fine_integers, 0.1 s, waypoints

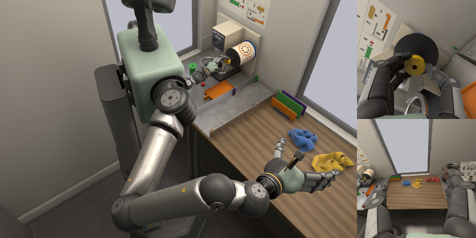R 322 -553 673, 90 32 -29, 33 -94 -3, 126, tips 0 -75 145, 23 74 147, 0 74 147, -23 74 147. L 603 436 211, 96 27 5, 18 -47 -87, 36, tips 0 24 144, 23 -19 146, 0 -30 148, -23 -16 145. Base. Camera -100 -846 1317, 18 64 -75, 95 -32 -4
32161,-55288,67295,-23330,-3701,-17183,12610,0,-7529,14510,2303,7363,14674,0,7363,14674,-2303,7363,14674,60255,43626,21101,-15830,6414,-14131,3625,0,2432,14419,2303,-1869,14561,0,-2963,14751,-2303,-1645,14451,0,0,0

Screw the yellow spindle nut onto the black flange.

32112,-55242,67303,-23326,-3709,-17207,12610,0,-7528,14510,2303,7360,14675,0,7361,14675,-2303,7361,14675,60731,43804,21034,-15849,6423,-14131,2135,0,326,13620,2303,-883,14239,0,-589,14059,-2303,-1053,14269,11,5,-12
